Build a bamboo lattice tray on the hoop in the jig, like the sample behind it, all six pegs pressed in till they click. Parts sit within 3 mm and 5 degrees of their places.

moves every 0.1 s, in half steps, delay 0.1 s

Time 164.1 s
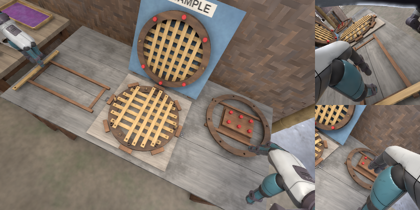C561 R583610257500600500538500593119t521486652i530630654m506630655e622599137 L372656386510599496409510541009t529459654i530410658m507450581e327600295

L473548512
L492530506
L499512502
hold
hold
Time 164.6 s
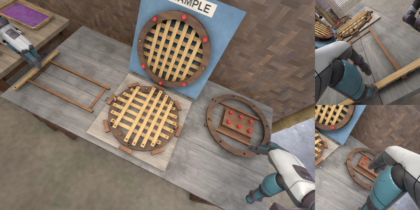C561 R583610257500600500538500593119t521486652i530630654m506630655e622599137 L366664388508600496409509541009t529459654i530410658m507450581e330603298

L500500500i500494500
Li500504499
Li500506499
Li500509499
Li500506499
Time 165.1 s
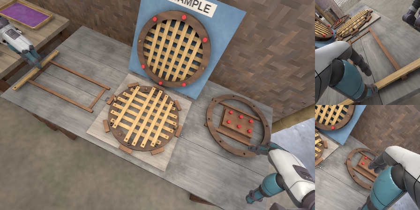C561 R583610257500600500538500593119t521486652i530630654m506630655e622599137 L366664388508600496409509541008t529459654i530413657m507450581e330603297

Li500504499
Li500503499
Li500502499
Li500502499
Li500502499
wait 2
L497508501
L497516503
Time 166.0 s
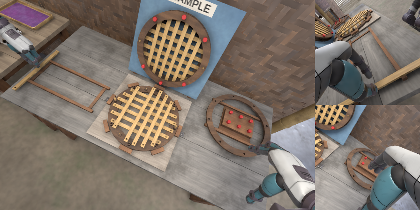C561 R583610257500600500538500593119t521486652i530630654m506630655e622599137 L366664388508600496409509541004t529459654i530421655m507450581e330603297

L499524502
L499526502
L500528500
L500528500
L500518500
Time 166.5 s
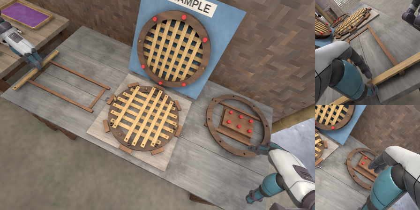C561 R583610257500600500538500593119t521486652i530630654m506630655e622599137 L366669389508600496409509541004t529459654i530421655m507450581e330605298

hold
hold
hold
Lt499494500i500506500
hold
Li500506500
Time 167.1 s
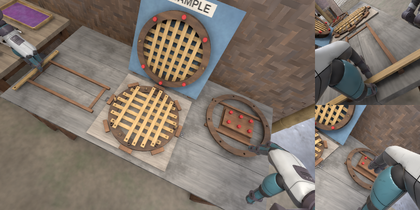C561 R583610257500600500538500593119t521486652i530630654m506630655e622599137 L366671389508600496409509541001t529458654i530423655m507450581e330606298

Lt500492499i500506500
Lt500488497
Lt501485496
Lt502487496i500509498
hold
